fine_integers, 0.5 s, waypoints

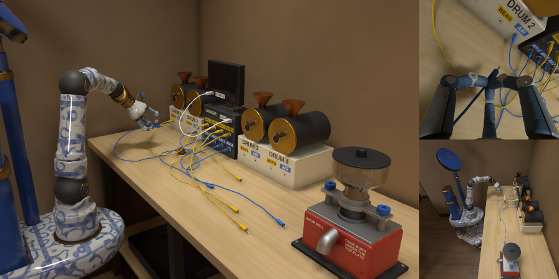R 500 278 97, 65 -9 -76, 0 -99 12, 1, tips 0 -10 133, 5 2 130, -8 6 133. Base. Camera -170 -1165 599, 52 78 -34, 83 -56 -1
50049,27760,9660,28433,590,10429,108,0,-1026,13285,461,238,13003,-831,588,13286,0,0,0

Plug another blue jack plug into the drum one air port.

58861,38331,6129,28645,4455,12200,0,0,-248,12744,-195,-128,12561,169,-120,12449,15,-1,-4
